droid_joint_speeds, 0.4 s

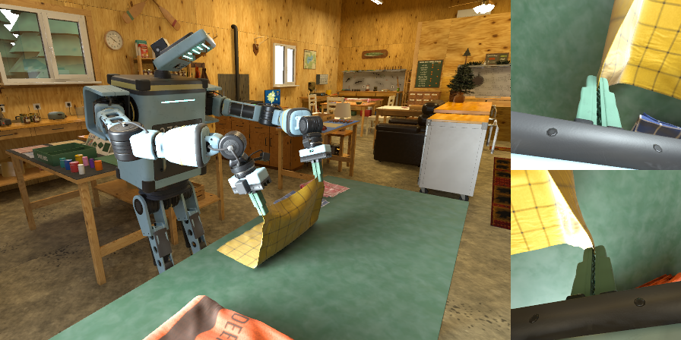R joints 86 24 -79 58 78 -68 -58, 653 -178 1011, 33 20 -92, 94 -1 33, 2. L joints 86 22 -78 54 79 -68 -63, 660 173 1011, 31 -21 -93, -95 2 -33, 2. Torso joints 520. Base. Camera 1124 -823 1374, -58 76 -29, 80 61 -2

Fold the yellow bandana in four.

[-0.19, 0.19, -0.12, 0.48, -0.48, 0.42, 0.49, 1.00, -0.16, 0.17, -0.15, 0.29, -0.28, 0.47, 0.14, 1.00, -0.001, 0.000, 0.000, 0.000]
